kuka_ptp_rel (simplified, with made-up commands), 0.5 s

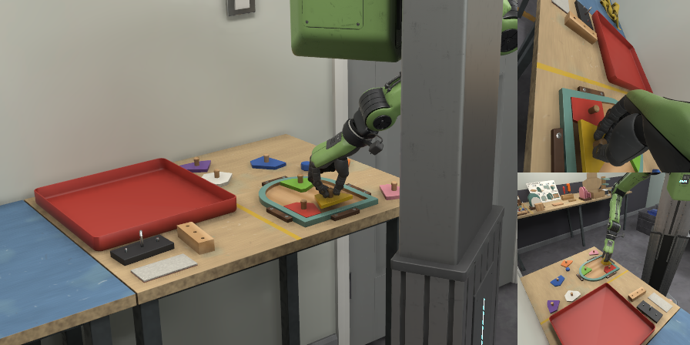R joints -47 43 109 -24 18, 242 -371 49, 7 -30 -95, 95 31 -2, 7, tips 16 36 125, 24 58 126, 7 59 125, -10 41 61. Torso joints 859. Base. Camera -421 1236 727, 43 -83 -34, -89 -45 -4

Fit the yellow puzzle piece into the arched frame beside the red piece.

PTP_REL {A1 -0.09, A2 -0.81, A3 -2.60, A4 5.24, A5 -1.47}
GRIP(0.0)
